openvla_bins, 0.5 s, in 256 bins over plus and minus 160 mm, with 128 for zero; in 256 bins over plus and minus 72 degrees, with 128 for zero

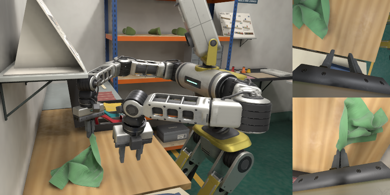R -221 147 945, 0 96 26, -70 19 -68, 2. L -51 189 759, -12 83 55, 95 -7 31, 43. Base. Camera 531, 2 -95 -30

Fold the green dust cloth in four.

143 121 142 116 155 127 6 128 128 128 128 128 128 99 128 128 128
